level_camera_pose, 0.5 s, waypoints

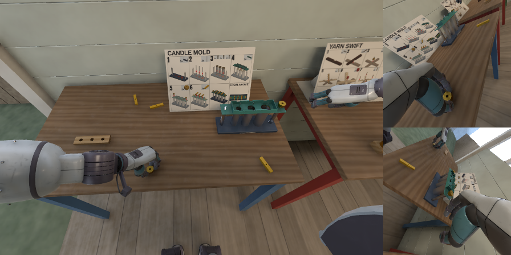R 548 520 481, 9 88 46, -98 0 20, 44, tips 21 25 153, 33 90 155, 9 90 154. L -173 671 261, 0 100 0, -61 0 -80, 23, tips 21 -34 154, 34 -78 155, 9 -77 155. Base. Head -3 55. Camera 694, 0 82 57, 100 0 0
R637630370509588546402500520044t500500500i500500500m500500500 L457668315500600500439500420023t500500500i500500500m500500500 B500500500 E500500

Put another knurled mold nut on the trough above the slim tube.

R637630370509588546402500520045 L457660315500600500439500420006t501488498i499506499m500504499
